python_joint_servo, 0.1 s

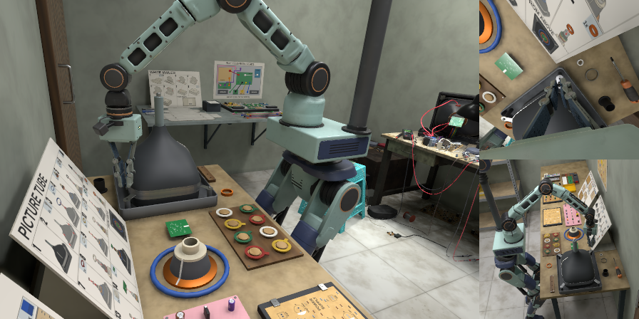R joints -8 50 -18 86 19 47 -82, 590 -42 116, -1 0 -100, 91 -42 -1, 8. Torso joints 361. Base. Camera 674 794 480, -44 -83 -34, -89 45 6
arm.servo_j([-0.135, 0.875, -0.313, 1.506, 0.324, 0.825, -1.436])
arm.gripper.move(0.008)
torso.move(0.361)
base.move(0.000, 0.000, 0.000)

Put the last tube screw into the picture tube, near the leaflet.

arm.servo_j([-0.134, 0.869, -0.310, 1.521, 0.326, 0.803, -1.443])
arm.gripper.move(0.005)
